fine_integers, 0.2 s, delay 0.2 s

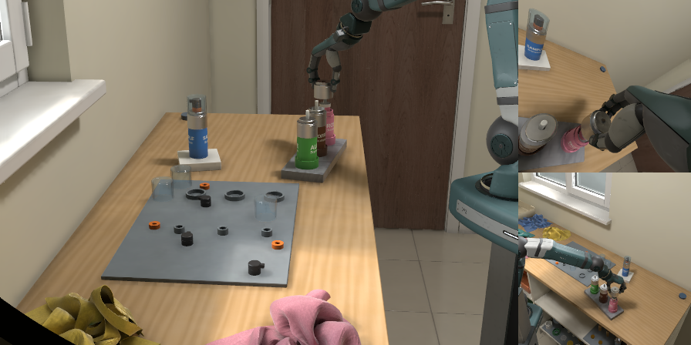R 198 -502 976, 0 0 -100, 23 -97 0, 39, tips 14 20 124, 24 75 126, 7 73 125. Base. Camera 1145 991 1411, -42 -83 -35, -89 46 -1
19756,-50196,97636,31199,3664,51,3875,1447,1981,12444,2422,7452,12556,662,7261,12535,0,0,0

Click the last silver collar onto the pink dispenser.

19626,-50168,96382,31203,3669,25,2411,1845,5583,11240,2125,5356,12044,636,5614,12001,-22,-1,-4
